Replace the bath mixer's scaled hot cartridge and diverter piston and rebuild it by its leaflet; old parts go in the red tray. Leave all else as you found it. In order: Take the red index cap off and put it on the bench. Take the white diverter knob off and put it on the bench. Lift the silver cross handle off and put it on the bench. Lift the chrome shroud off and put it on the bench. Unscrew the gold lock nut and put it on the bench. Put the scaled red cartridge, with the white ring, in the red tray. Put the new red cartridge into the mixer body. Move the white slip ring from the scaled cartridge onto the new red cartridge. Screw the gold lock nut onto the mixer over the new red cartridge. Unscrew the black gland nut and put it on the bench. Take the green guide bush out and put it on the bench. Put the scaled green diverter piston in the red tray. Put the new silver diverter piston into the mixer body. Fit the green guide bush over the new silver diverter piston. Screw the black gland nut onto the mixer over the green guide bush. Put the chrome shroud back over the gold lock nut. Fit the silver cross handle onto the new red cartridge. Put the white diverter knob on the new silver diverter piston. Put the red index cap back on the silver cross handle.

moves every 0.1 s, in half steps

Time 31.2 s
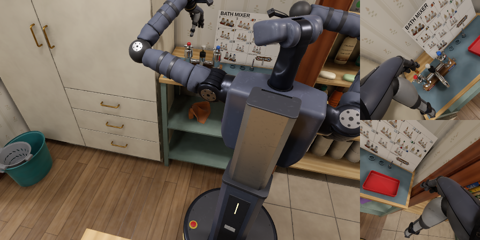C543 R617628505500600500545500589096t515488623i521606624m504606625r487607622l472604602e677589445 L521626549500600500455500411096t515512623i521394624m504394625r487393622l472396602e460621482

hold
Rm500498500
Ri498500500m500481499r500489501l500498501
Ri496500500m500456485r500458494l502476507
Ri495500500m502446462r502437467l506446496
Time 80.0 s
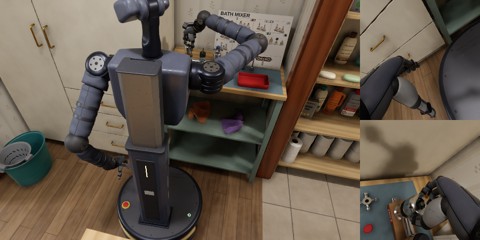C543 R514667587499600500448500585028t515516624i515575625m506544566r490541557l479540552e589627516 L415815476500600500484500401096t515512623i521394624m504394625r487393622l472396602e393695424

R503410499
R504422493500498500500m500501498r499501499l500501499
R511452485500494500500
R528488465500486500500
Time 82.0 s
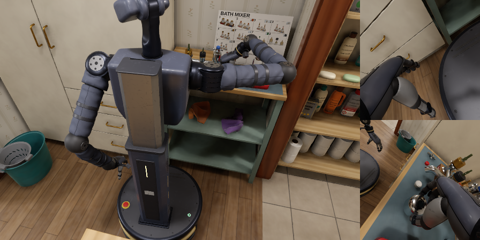C543 R565691552499600500402500522029t515516624i515575625m507545563r490542556l478542551e611640475 L415815476500600500484500401096t515512623i521394624m504394625r487393622l472396602e393695424

R499524502
R498510499
hold
hold
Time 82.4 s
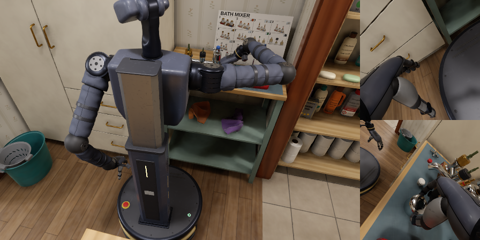C543 R565694552500600500402500522029t514516624i515575625m507545563r490542556l478542551e611641475 L415815476500600500484500401096t515512623i521394624m504394625r487393622l472396602e393695424

R500502500t503519497r500501500
Rt502514498i501487498
Rt500505500i500496500r500500499
Rt500499500i500501500r500499500
Rt500498500i500502500
Rt500497500i500503500
Rt500496500i500504500
Rt500494500i500507500m500499505r500499504l501498502
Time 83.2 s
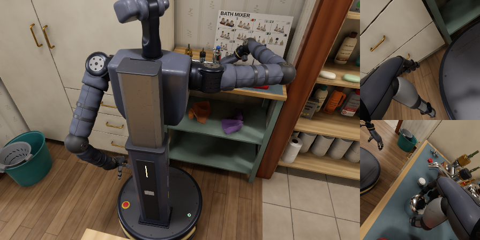C543 R565695552500600500402500522035t514512624i515580625m507545563r490542556l478542551e611641475 L415815476500600500484500401096t515512623i521394624m504394625r487393622l472396602e393695424

Rm500499506l501498505
Rt501497500m500500506r500499507l500499504
Rm500500506l500499503
R500498500m500499505r500499504l500500503
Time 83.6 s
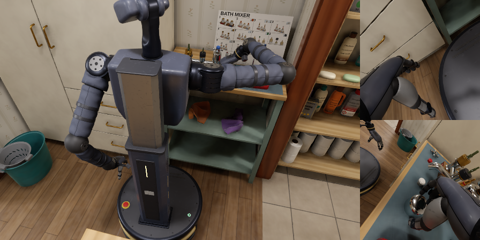C543 R565695552500600500402500522042t515508624i515585625m507544569r490541562l478540555e611641475 L415815476500600500484500401096t515512623i521394624m504394625r487393622l472396602e393695424

R500488500r500500502
R500472500r500500502
R499448502l501500502
R495428503500502500500t500504500i500496500m499500501
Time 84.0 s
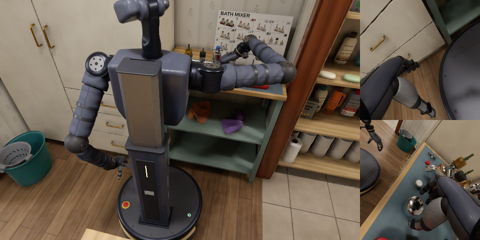C543 R565688552500600500402500522041t515507624i515585625m507543573r490540566l478540558e611640475 L415815476500600500484500401096t515512623i521394624m504394625r487393622l472396602e393695424

R482418511500506500500t500505500i500495500
R467416523500512500500t500505500
R452430537498522499500t500502500
R439446545498530499500t500507500i501492500m500500498r500500499l500500499
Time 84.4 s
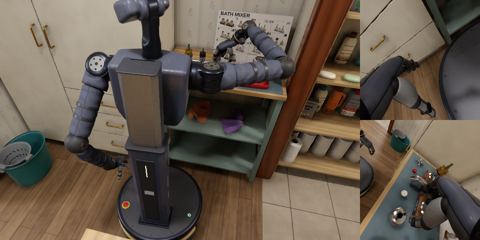C543 R560673555500600500404500528034t515512624i515580625m506543574r490540566l479539559e610637480 L415815476500600500484500401096t515512623i521394624m504394625r487393622l472396602e393695424

R428458552500534500500t500502500i500497500m501500500r500499500l500500501e484478549
R423462554502536501500i500501500r500500501
R420464556502536501500t500498500r500500501
R420464556502536501500
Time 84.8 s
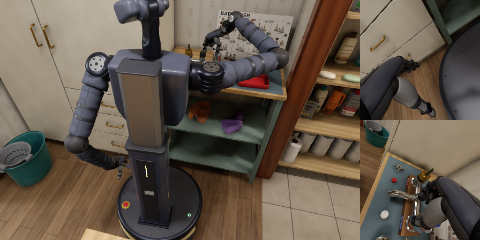C543 R542663568500600500416500554031t515515624i515579625m507543574r490540566l479539560e605632492 L415815476500600500484500401096t515512623i521394624m504394625r487393622l472396602e393695424

R422464556500538500500i500501500
R422464556500538500500
R420464556502536501500e453460565
R423468553502534501500e448458563
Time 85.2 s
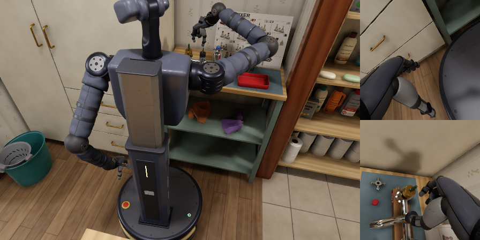C543 R525655580500600499434500575032t515514624i515579625m507543574r490540567l479539560e596625507 L415815476500600500484500401096t515512623i521394624m504394625r487393622l472396602e393695424

R439486543502530501500e454470550
R456510532502524501500
R475542519502514501500
R489570509
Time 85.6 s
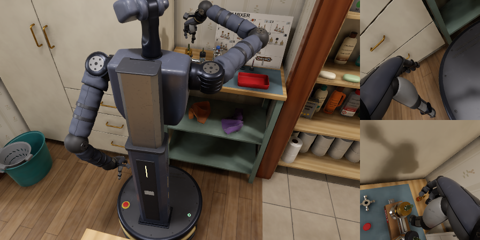C543 R515657587500600500448500585032t515514624i515579625m507543574r490540567l479539560e588622515 L415815476500600500484500401096t515512623i521394624m504394625r487393622l472396602e393695424

R497580503
R500572500
R501552498
R501532498e503510499
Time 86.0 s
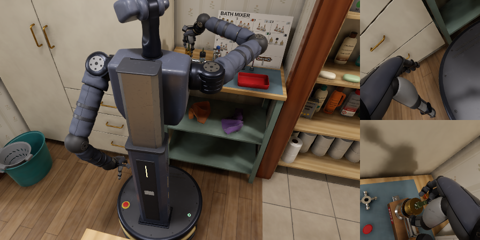C543 R514672587500600500448500585032t515514624i515579625m507543574r490540567l479539560e589629515 L415815476500600500484500401096t515512623i521394624m504394625r487393622l472396602e393695424

R499518497m499500500
hold
R498500499
Rt500504500i500496500
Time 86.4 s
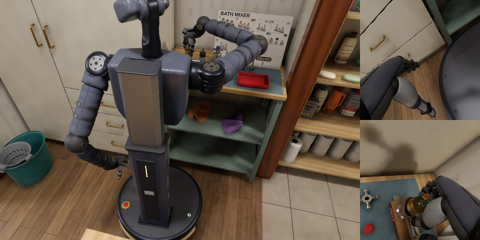C543 R514674587500600500448500585032t515514624i515579625m506543574r490540567l479539560e589630515 L415815476500600500484500401096t515512623i521394624m504394625r487393622l472396602e393695424

Rt500505500i500495500
Rt500505500i500495500
Rt500504500i500495500
Rt500499500i500495500
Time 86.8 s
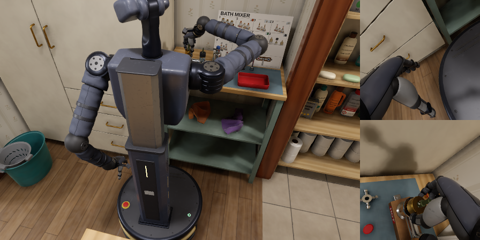C543 R514674587500600500448500585025t515518624i515574625m506543574r490540567l479539560e589630515 L415815476500600500484500401096t515512623i521394624m504394625r487393622l472396602e393694424

Ri500495500
Ri500498500
Rt500508499i500493499r500500499l500500499
Rt501515498i501487497m501500497r500500497l500500497
Rt501517497i502484496l501500497
Rt501513498i502488497m500500497r500500497
Rt501514497i502486496m500500497r500500497l501501498
Rt501516497i502484496m500500497r500500497l500500498
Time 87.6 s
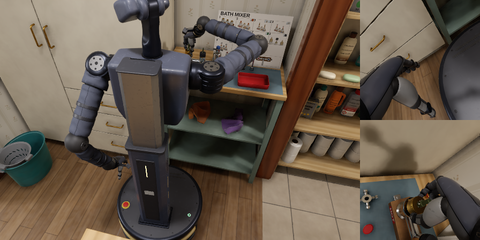C543 R514674587500600500448500585022t515520624i516570625m506544571r490540562l479540556e589630515 L415815476500600500484500401096t515512623i521394624m504394625r487393622l472396602e393694424

Rt501518496i502483495m500500497r500500497l500500498
Rm500500497r500500497l500500498
R498498499500496500500m500500497l500501498
R498498499500474500500m500500497r500501497l500501498
R499498497501448498500
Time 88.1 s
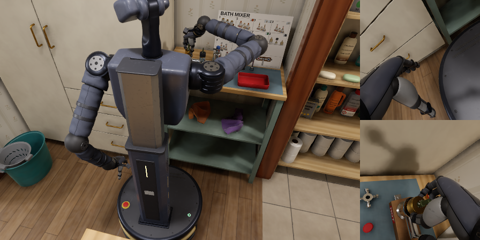C543 R514674587500600500441500581022t516520624i516570625m506544567r490540558l479541553e589630515 L415815476500600500484500401096t515512623i521394624m504394625r487393622l472396602e393694424

R499498497501428498500i502483496m500500497l500501498
R498498499500418500500t499512498i501488498m500500497r500501499
R500500500502408501500
R500500500502400501500m500501498r499502499
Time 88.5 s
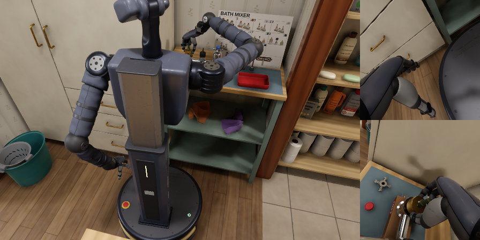C543 R514674587500600500406500535022t516520624i515571625m506544564r490541557l478542551e585636519 L415815476500600500484500401096t515512623i521394624m504394625r487393622l472396602e393694424

R500500500500396500500i502487497
R500500500500394500500t498514497i502484496
R500500500501406498500t499516496i503482495
R500500500501422498500
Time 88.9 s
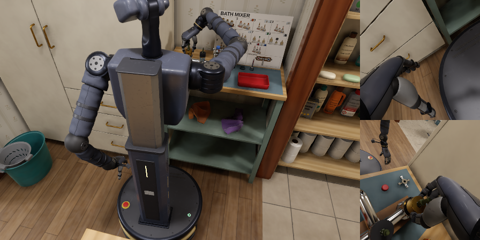C543 R514674587499600500407499462022t517520624i515571625m506545563r490543556l478542551e569638531 L415815476500600500484500401096t515512623i521394624m504394625r487393622l472396602e393694424

R500500500501448498500t499508499i501492499
R501498498t500500501i499501500
R503498499t500499500i500502500
Rt500498500i500504500
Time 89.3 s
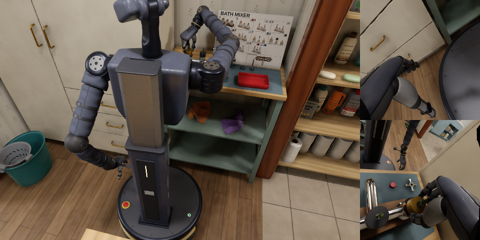C543 R514674587499600500418499442025t517518625i515571625m506545563r490543556l478542551e562637534 L415815476500600500484500401096t515512623i521394624m504394625r487393622l472396602e393694424

R502500501501516498500t500497499i500504500e520494490
R500500500501542498500
R503500499500570500500t500499500
R503500499502592501500
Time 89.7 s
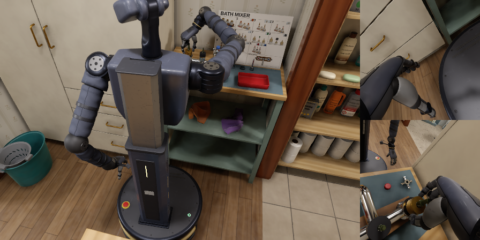C543 R514674587501600500405500468030t517516624i515576625m506545563r490543556l478542551e570638530 L415815476500600500484500401096t515512623i521394624m504394625r487393622l472396602e393695424

R503500499502604501500t500501500e587500441
R501498498501606503500
R501498498501602503500
R499500497501596503500e540470463
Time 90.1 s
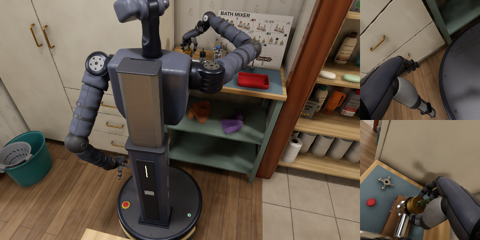C543 R514674587501600500406501534029t517516624i515576625m506545563r490543556l478542551e586636519 L415815476500600500484500401096t515512623i521394624m504394625r487393622l472396602e393695424

R498500499502590501500
R498498499502588501500
R499498497502586501500e497482501
R498500499500590500500
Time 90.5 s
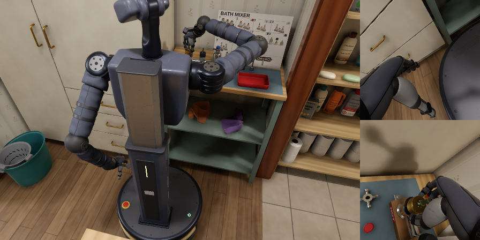C543 R515674587500600499454500589029t517517624i515576625m506545563r490543556l478542551e589630515 L415815476500600500484500401096t515512623i521394624m504394625r487393622l472396602e393694424

R498500499500598500500
R497500501501602498500
R496498501501606496500m500499500e434476552
R497498501501608496500
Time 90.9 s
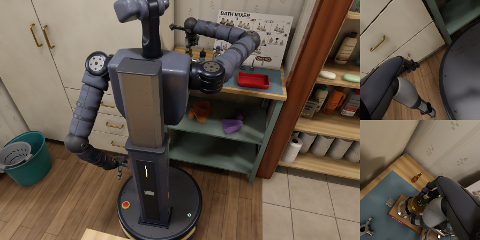C543 R514674587499600499526501597029t517517624i515576625m506545563r490543556l478542551e580627523 L415815476500600500484500401096t515512623i521394624m504394625r487393622l472396602e393695424

R497498501501608498500t498500500i500499500m500499503r500499502l500499502e415482554
R497500501501596498500t498504500i500495500m500499511r500498510l501497509e418466542
R498500499499578496500e425448530
R500498500499552496500t499504500i501500500e448458516
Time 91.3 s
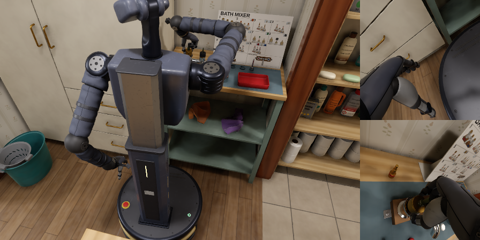C543 R514674587499600500581501558024t515519624i515574626m506543572r490540564l479539558e564620531 L415815476500600500484500401096t515512623i521394624m504394625r487393622l472396602e393695424

R499498502499524497500t500504500i500501500
hold
Rt501499500i500498500
R500500500500484500500t501506499i501491499m500500499r500500499l500501499
